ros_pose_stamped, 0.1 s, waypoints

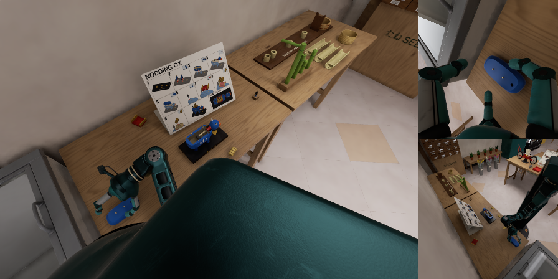R 423 -38 81, 29 59 -76, -30 -70 -65, 88, tips 0 -52 152, 45 26 152, -45 26 152. Base. Head -64 58. Camera 60 -62 747, 23 -47 -85, -90 -44 0
pose: {position: {x: 0.4232, y: -0.0381, z: 0.0805}, orientation: {x: -0.916, y: 0.195, z: -0.088, w: 0.338}}
gripper: {position: 0.0875}
thumb: {thumb_x: 0.0000, thumb_y: -0.0518, thumb_z: 0.1521}
index: {index_x: 0.0449, index_y: 0.0259, index_z: 0.1518}
middle: {middle_x: -0.0455, middle_y: 0.0263, middle_z: 0.1522}
base: {forward: 0.0000, left: 0.0000, turn_left: 0.000}
head: {pan: -1.113, tilt: 1.013}

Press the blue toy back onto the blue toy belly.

pose: {position: {x: 0.4278, y: -0.0247, z: 0.0705}, orientation: {x: -0.908, y: 0.177, z: -0.076, w: 0.372}}
gripper: {position: 0.0880}
thumb: {thumb_x: 0.0000, thumb_y: -0.0520, thumb_z: 0.1521}
index: {index_x: 0.0449, index_y: 0.0266, index_z: 0.1519}
middle: {middle_x: -0.0458, middle_y: 0.0265, middle_z: 0.1522}
base: {forward: -0.0002, left: 0.0000, turn_left: -0.001}
